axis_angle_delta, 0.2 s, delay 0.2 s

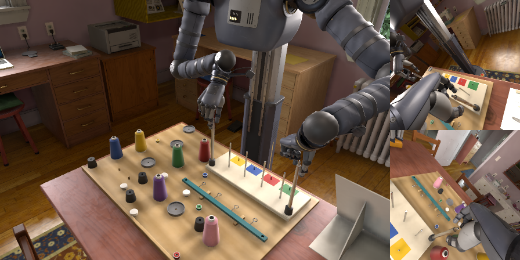R 313 34 219, 0 0 -100, 98 18 0, 20, tips 15 22 125, 15 71 126, 7 44 72, -10 40 63, -21 39 58. L 353 368 216, -4 3 -100, 72 70 -1, 21, tips 15 -22 124, 15 -72 125, 7 -44 68, -10 -41 61, -22 -39 55. Base. Camera 1048 582 746, -65 -56 -52, -65 76 -1

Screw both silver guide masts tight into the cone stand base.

right position: 0.1 -0.1 0.0; rotation: 0.00 0.01 1.00 50.1; gripper: 2.2; thumb: 0.0 -0.1 0.0; index: 0.0 0.1 0.0; middle: 0.0 0.0 0.1; ring: 0.0 0.0 0.3; little: 0.0 0.0 0.2
left position: 0.4 -0.2 -1.0; rotation: 0.55 0.65 0.53 16.1; gripper: 2.2; thumb: 0.0 0.1 0.0; index: 0.0 -0.1 0.0; middle: 0.0 0.0 0.5; ring: 0.0 0.0 0.4; little: 0.0 0.0 0.4
base: 0.0 0.0 0.0
